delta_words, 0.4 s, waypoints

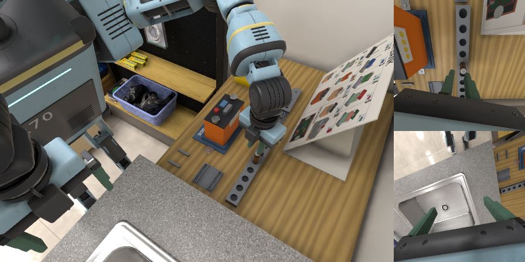R -209 363 124, 0 100 0, 65 0 76, 110. L 133 595 378, 0 100 1, 67 1 -74, 23. Base. Camera 692, -5 80 59, 100 6 0

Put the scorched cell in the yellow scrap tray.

R away 1 L right 7 down 6 near 5 ccw 13 B500500500
